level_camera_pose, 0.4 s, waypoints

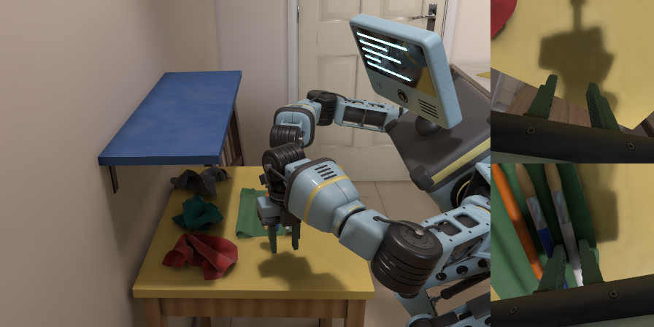R 81 698 1147, -1 100 -1, 100 1 -3, 19. L 59 643 894, -1 100 -1, 98 1 20, 40. Base. Camera 715, -2 44 90, 100 5 0
R520674537499600499600501497019 L515661473499600499598501520040 B500500500

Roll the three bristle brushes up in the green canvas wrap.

R520667538499600499600501504019
